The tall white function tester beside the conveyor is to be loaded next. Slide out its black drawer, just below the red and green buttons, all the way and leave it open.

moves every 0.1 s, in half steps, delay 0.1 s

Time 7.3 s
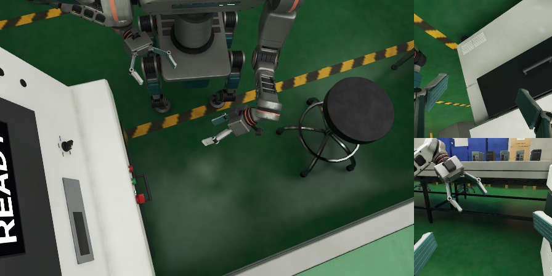C571 R481803412558508419421480442144e369758472 L529814356436576492460458418109e586807433

L421506429476516455500
L411510425474518459474
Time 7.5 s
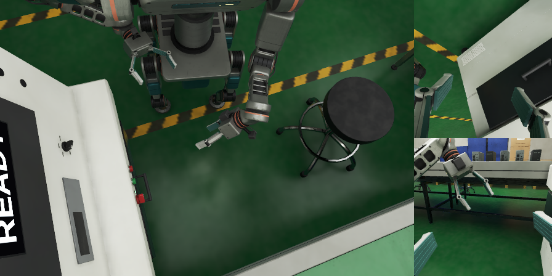C571 R481803412558508419421480442144e369758473 L524814351445583490452459422091e581804427

L401518418469522463500e459458420
L395524414465524469473e481456417
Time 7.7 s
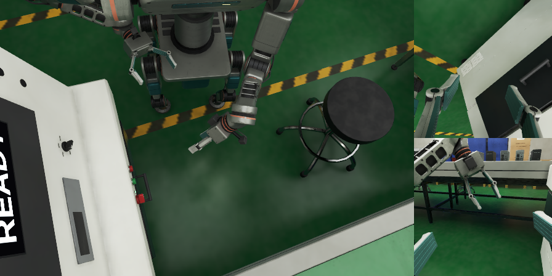C571 R481803412558509419421480442144e369758473 L516815345454588487444459428070e576801421

L391530412461526477500e507456416
L393536414457528484476e517458425
